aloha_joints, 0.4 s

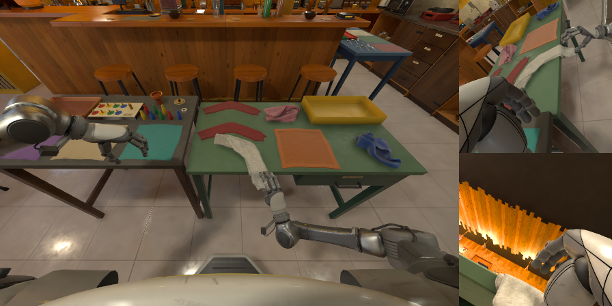R joints 18 45 -81 88 -103 -79 144, 480 -153 791, 93 28 -23, 22 7 97, 73, tips 12 8 134, 25 97 135, 7 98 135, -12 94 131. L joints 8 87 -5 134 99 -58 -16, 461 342 1000, 0 0 -100, -50 87 0, 69, tips 12 -8 134, 25 -94 135, 7 -93 135, -11 -94 131. Torso joints 721. Base. Head 0 50. Camera 130 1 1416, 64 0 -77, 0 -100 0
[0.140, 1.515, -0.082, 2.346, 1.726, -1.017, -0.271, 0.67, 0.012, -0.008, 0.134, 0.025, -0.094, 0.135, 0.007, -0.093, 0.135, -0.011, -0.094, 0.131, 0.316, 0.791, -1.415, 1.531, -1.793, -1.387, 2.522, 0.71, 0.012, 0.008, 0.134, 0.025, 0.097, 0.135, 0.007, 0.098, 0.135, -0.012, 0.094, 0.131, 0.721, 0.000, 0.000, 0.000, -0.002, 0.871]

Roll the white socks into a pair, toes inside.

[0.141, 1.514, -0.082, 2.346, 1.726, -1.017, -0.271, 0.67, 0.011, -0.008, 0.134, 0.025, -0.094, 0.135, 0.007, -0.093, 0.135, -0.011, -0.095, 0.131, 0.310, 0.782, -1.413, 1.515, -1.799, -1.400, 2.523, 0.58, 0.013, 0.013, 0.134, 0.025, 0.090, 0.135, 0.007, 0.090, 0.135, -0.012, 0.089, 0.131, 0.721, 0.000, 0.000, 0.000, -0.001, 0.871]
